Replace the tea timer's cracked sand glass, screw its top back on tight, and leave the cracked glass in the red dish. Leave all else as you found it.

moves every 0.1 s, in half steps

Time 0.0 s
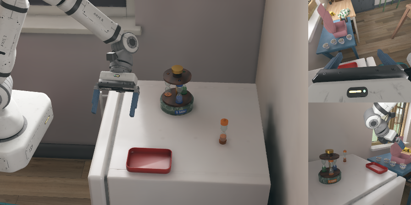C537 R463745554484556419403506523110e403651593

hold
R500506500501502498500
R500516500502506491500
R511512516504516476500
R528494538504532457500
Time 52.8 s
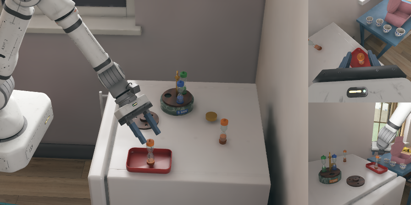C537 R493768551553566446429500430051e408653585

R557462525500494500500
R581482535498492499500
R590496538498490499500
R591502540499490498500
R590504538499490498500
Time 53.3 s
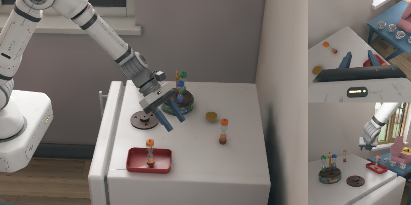C537 R515763562557565450434500424051e415657589

R590504538499488498500
R590502538499488498500
R590502538499490496500
R591504540499490496500
R586504538498490499500
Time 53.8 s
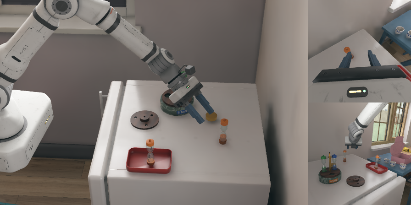C537 R538764572563563455441500419051e429667593

R576504534498492499500
R560506528499494498500
R538510516
R518510505
hold
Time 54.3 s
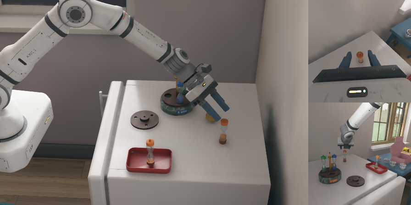C537 R551766578565563457445500417051e438676595

R501500502
hold
hold
R503510497
R505520494
R507530494
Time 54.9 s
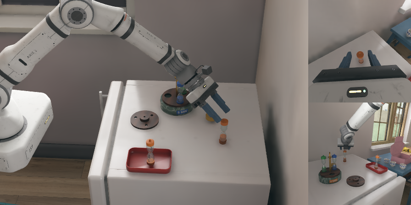C537 R552768578565563457445500417051e439677595

R507534494
R507532496
R505524496
R501512498
hold
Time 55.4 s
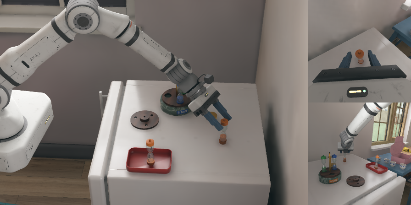C537 R554776577565563457445500417051e443681595

hold
R501500502500498500472
hold
hold
hold
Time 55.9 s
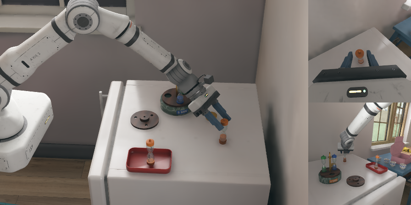C537 R554776577565563458446500416044e443681595

hold
hold
hold
hold
R500486500
R500468500
